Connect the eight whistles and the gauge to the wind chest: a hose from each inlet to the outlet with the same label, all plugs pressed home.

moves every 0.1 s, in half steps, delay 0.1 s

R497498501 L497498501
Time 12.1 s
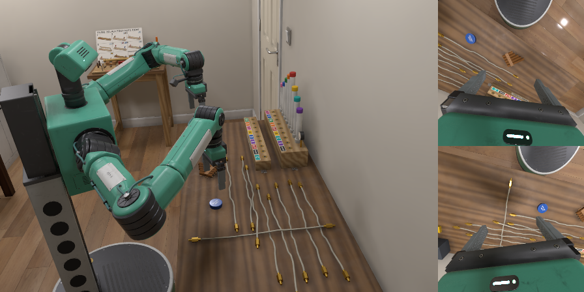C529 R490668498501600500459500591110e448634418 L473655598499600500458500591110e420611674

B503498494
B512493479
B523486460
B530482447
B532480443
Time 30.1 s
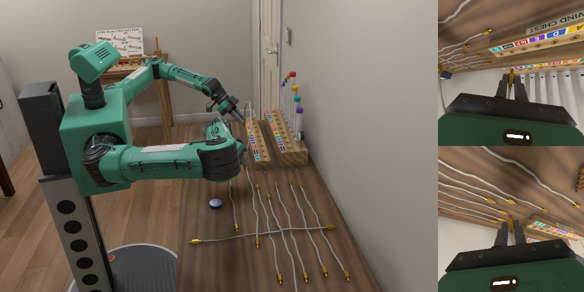C529 R518693561549583526439511578015e495624455 L523684632566568468547496588015e414637707

R505486559518526487500 L631516458490518493500
R507492563517524489500 L634524453497524496500
R510496566515520490500 L626528451501526498500
R513498566511514492500 L613530449501524498500
R513502561507508495500e513510566 L592534449500518500500
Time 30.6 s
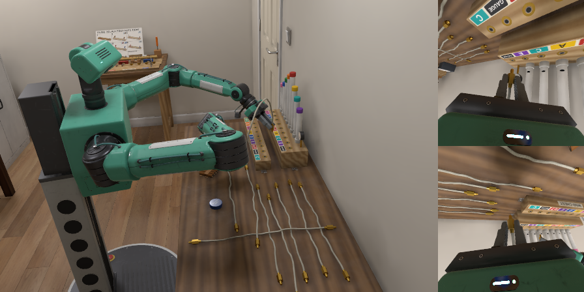C529 R521691577562574526458504591015e501627472 L556690622561564453561500579015e438643694

R515504553504504497500 L571536452500512500500
R510506541 L550536452e556534437
R506504528 L535532460501502498500e540522451
R502502513 L519518474
hold
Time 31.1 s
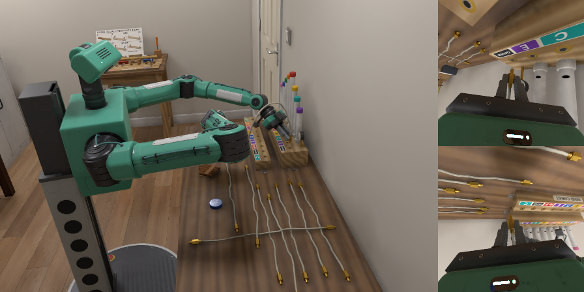C529 R524692589564572526460503592015e503629485 L571699611558563448567500574015e454653678

R498498499
hold
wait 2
R499498497 L497498496
R500498496 L497498494
hold
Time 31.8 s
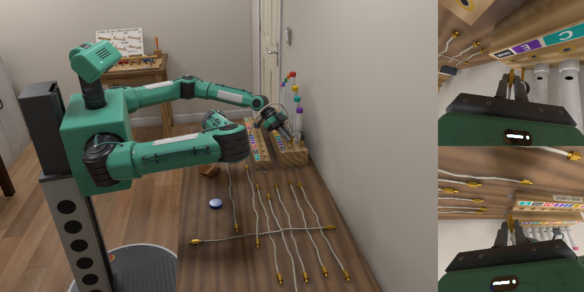C529 R524692589564572526460502592015e504629486 L572700610558563448567500574015e455653676

hold
hold
L494502503
L492506507499500497500
L493514505
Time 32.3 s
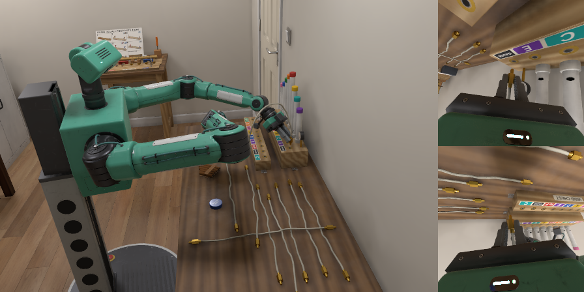C529 R524692588564572526460502592015e503630485 L571700610558563448567500574015e455654677

L497518501
L499514497
L499510497
L498506499
L498506499
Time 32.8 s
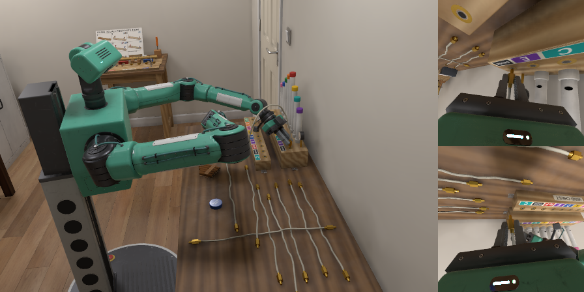C529 R524692588564572526460502592015e503630485 L571705611558562448567500574015e454656677

L496508498
L496512498502500501500
hold
hold
hold
L497522501502500505500
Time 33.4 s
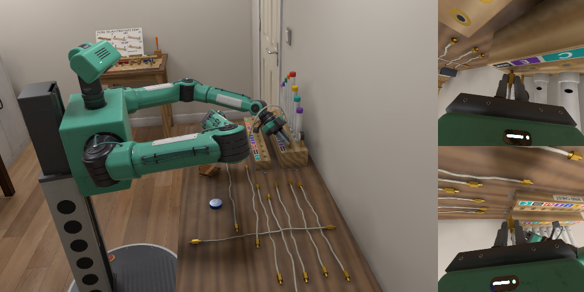C529 R524692588564572526460502592015e503630485 L571705611559562448567499574015e454658677

L497532501503500506500
L497540501506500506500
L497542501506500506500e509508487
L497542501
hold
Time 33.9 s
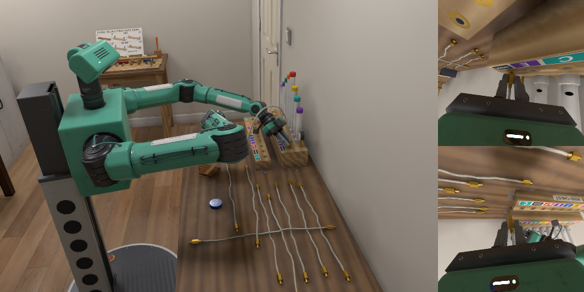C529 R524692588564572526460503592015e504630485 L571707611559562448567499574015e455658676

hold
hold
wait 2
L497522501503500504500
L497510501499500502500
L498504499
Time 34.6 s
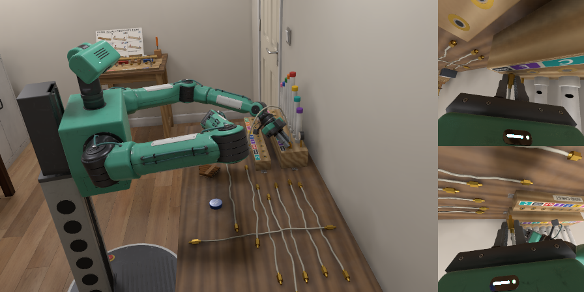C529 R524692588564572526460502592015e503630485 L571707611559562448567499574015e455659676

L498500499502500501510
L498498499502500501509
hold
hold
L496494498
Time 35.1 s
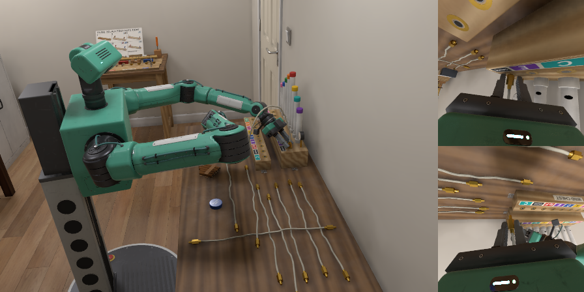C529 R524692588564572526460503592015e503630485 L571708611558562447567500574024e454659677

L499480497
L500466496
L501466494
L503476495
L503490495
